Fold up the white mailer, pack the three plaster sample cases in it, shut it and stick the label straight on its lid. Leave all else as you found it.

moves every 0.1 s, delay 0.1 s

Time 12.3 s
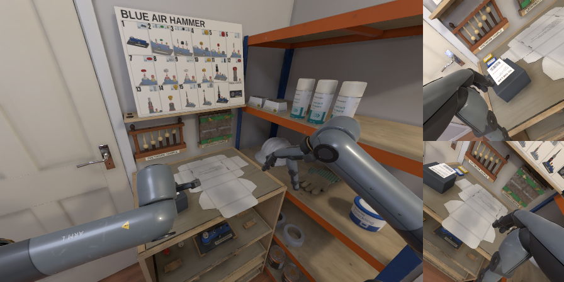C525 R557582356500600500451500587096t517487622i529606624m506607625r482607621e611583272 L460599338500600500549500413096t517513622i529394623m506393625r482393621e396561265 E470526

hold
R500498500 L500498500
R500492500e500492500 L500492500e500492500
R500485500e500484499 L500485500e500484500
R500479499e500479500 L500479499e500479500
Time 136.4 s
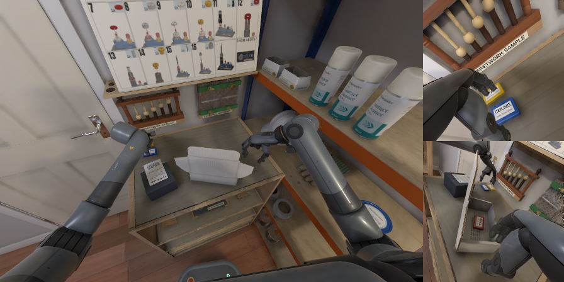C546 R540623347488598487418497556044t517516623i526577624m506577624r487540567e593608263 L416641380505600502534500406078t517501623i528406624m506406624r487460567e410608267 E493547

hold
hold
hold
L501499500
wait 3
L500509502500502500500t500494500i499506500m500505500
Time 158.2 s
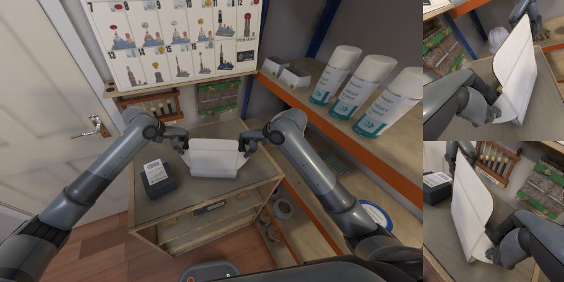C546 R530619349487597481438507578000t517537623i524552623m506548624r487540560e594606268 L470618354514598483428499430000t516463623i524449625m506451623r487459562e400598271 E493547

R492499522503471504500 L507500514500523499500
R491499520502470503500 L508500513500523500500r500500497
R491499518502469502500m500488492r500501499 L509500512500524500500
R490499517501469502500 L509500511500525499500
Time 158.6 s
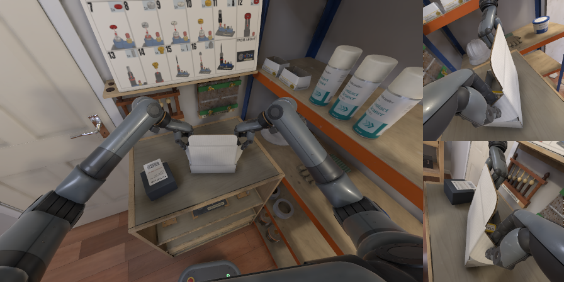C546 R528619359492598480410501543000t517537623i524552623m506548624r487541558e591601282 L472618359508597479409499459000t516463623i524450625m506450623r487459559e405592283 E493547

R489500515500469501500 L509500510500525499500r500499498
R489500512500469500500 L509500508501526500500
R489499509500469500500 L509500506501527500500
R489499506500468501500 L510500504500527500500
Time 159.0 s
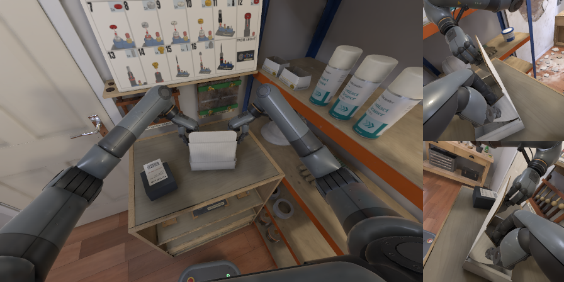C546 R524619365501598478400500497000t517537623i524552623m506548624r487542557e582592298 L476618363501597478400501498000t516463623i524450625m506450623r487458557e416584295 E493547

R490499503501470500500e481473526 L510500502500526500500
R494500500501482500500e493479516 L507500501500517500500
R498500499
L501500498
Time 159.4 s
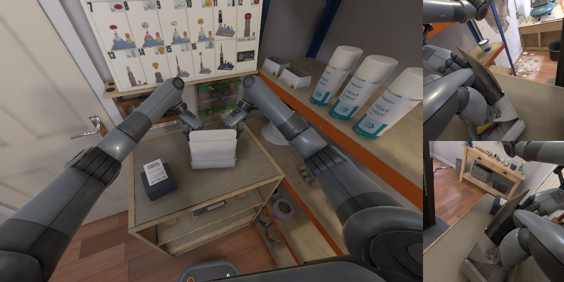C546 R521619367507598480407499463000t517537622i524552623m506549624r487542557e575583308 L479618364495597478404502528000t516463623i524450625m506450623r487458557e428576302 E493547

R499499498500500499500
R499500499 Lt507468484m500512493r500499500
Rt502521492i499490496m500489494r500501499 Lt505476490i499512495m500509495
Rt501507498i500497499m500496498r500501500 Lt501491497i500504498m500503498
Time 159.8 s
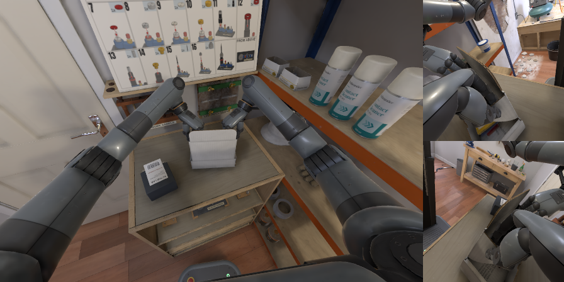C546 R521619367507598480407499463000t517537622i524552623m506549624r487542557e575582309 L479618365495597478404501528000t516463623i524450625m506450623r487458556e428575303 E493547

Rt500499500i500501500m500501500r500499500 Lt499500500i500499500m500499500r500501500
Rt500499500i500501500r500499501 Lt500501500i500499500
Rt500499500i500502500m500502500 Lt500501500i500498500m500498500
Rt500499499i500503500m500503500 Lt500501499i500498500m500497500
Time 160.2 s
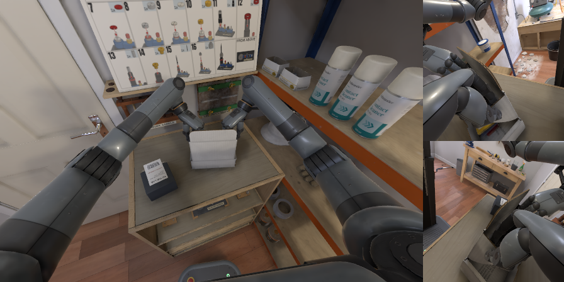C546 R521619367507598480407499463002t517533623i524553623m506550624r487542557e574582309 L479618364495597478404501528001t516466624i524448625m506449623r487458557e428576303 E493547

Rt500496499i501507500m500508500r500500501 Lt500504499i501491500m500493500r500500502
Rt500490499i501513501m500516500r500499505 Lt501509499i501485501m500488501r500501505
Rt500484500i502517501m500516500r500498506 Lt501515499i501486500m500483501r500501507
Rt500479499i502519501m500518500r500499506 Lt501520499i502482500m500481501
